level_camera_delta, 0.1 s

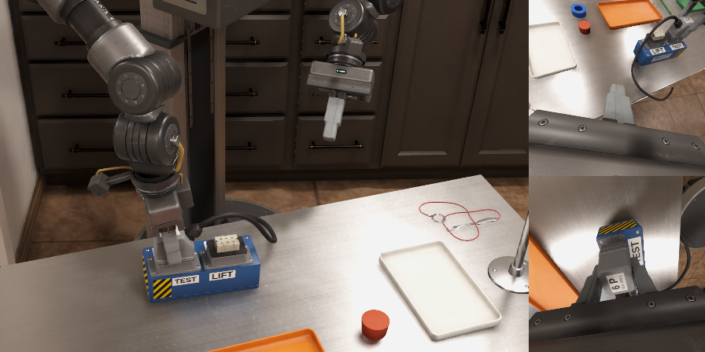R -119 826 953, 12 99 5, -25 -2 97, 42. L 137 764 1188, -20 64 -74, -97 0 26, 0. Camera 927, 2 59 81, 100 -3 0

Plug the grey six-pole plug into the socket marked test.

R463499467500501501490 L500500500
